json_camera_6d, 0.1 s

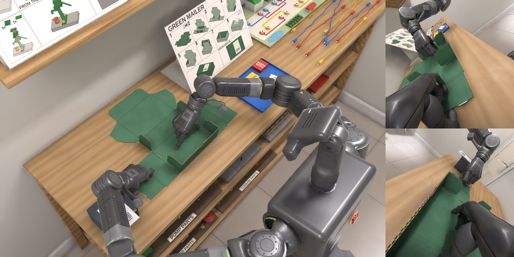R -21 36 1444, -3 58 81, -66 60 -45, 72, tips 15 -13 122, 15 105 124, 6 43 74, -9 40 66, -21 39 60. L -176 206 1334, 3 53 85, -59 70 -41, 28, tips 17 -17 106, 16 -76 107, 7 -44 74, -10 -40 66, -21 -39 60. Base. Camera 2018, 2 -59 -81
{"right": {"position": [-0.021, 0.036, 1.444], "rotation": [0.750, 0.550, -0.368, -0.661, 0.599, -0.453], "gripper": 0.072, "thumb": [0.015, -0.013, 0.122], "index": [0.015, 0.105, 0.124], "middle": [0.006, 0.043, 0.074], "ring": [-0.009, 0.040, 0.066], "little": [-0.021, 0.039, 0.060]}, "left": {"position": [-0.176, 0.206, 1.334], "rotation": [0.807, 0.490, -0.329, -0.589, 0.695, -0.411], "gripper": 0.028, "thumb": [0.017, -0.017, 0.106], "index": [0.016, -0.076, 0.107], "middle": [0.007, -0.044, 0.074], "ring": [-0.010, -0.040, 0.066], "little": [-0.021, -0.039, 0.060]}, "base": [0.000, 0.000, 0.000]}

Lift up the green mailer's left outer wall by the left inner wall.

{"right": {"position": [-0.019, 0.049, 1.460], "rotation": [0.752, 0.539, -0.379, -0.659, 0.596, -0.459], "gripper": 0.057, "thumb": [0.018, -0.006, 0.124], "index": [0.017, 0.111, 0.121], "middle": [0.006, 0.043, 0.074], "ring": [-0.009, 0.040, 0.066], "little": [-0.021, 0.039, 0.059]}, "left": {"position": [-0.171, 0.202, 1.339], "rotation": [0.807, 0.487, -0.334, -0.589, 0.696, -0.411], "gripper": 0.028, "thumb": [0.016, -0.016, 0.106], "index": [0.016, -0.077, 0.108], "middle": [0.007, -0.044, 0.074], "ring": [-0.011, -0.040, 0.066], "little": [-0.021, -0.038, 0.059]}, "base": [0.000, 0.000, 0.000]}
